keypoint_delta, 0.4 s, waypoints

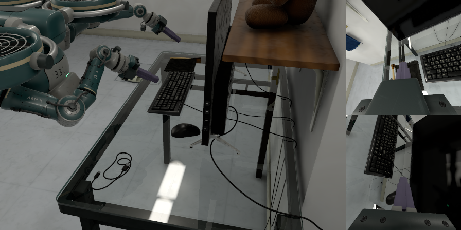R -71 543 1110, 74 56 36, 64 -76 -14, 0. L 19 541 1534, 75 64 14, -20 42 -88, 0. Camera 713, 0 53 85, 100 1 0

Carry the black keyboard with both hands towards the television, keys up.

R500591500498503500503496498 L500591500499502496501498504
